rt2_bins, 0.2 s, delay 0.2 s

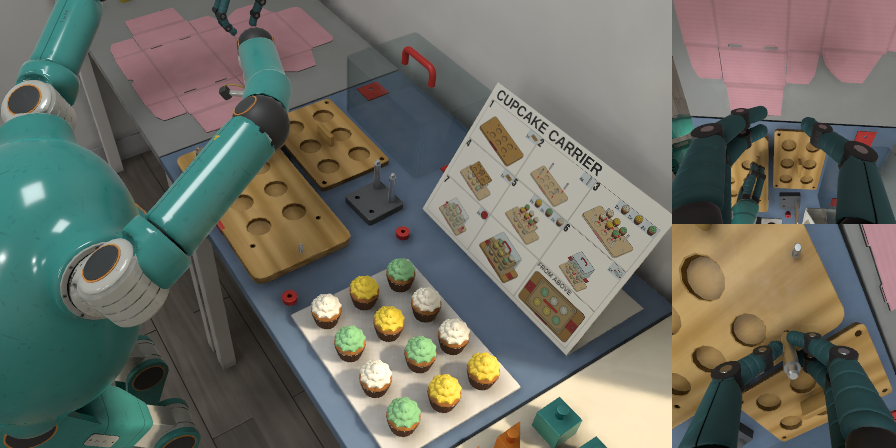R 497 163 66, 0 5 -100, 53 85 4, 2, tips 0 -9 145, 12 11 146, -12 10 146. L 576 399 201, -1 0 -100, 100 0 -1, 37, tips 0 28 146, 12 -26 147, -12 -26 147. Base. Camera 27 -941 1044, 35 59 -73, 86 -52 -1

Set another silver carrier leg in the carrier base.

0 128 128 128 128 128 128 255 128 128 128 128 128 128 128 128 128 128 128 128 128 128 128 181 128 128 128 128 128 128 128 128 128 128 128 128
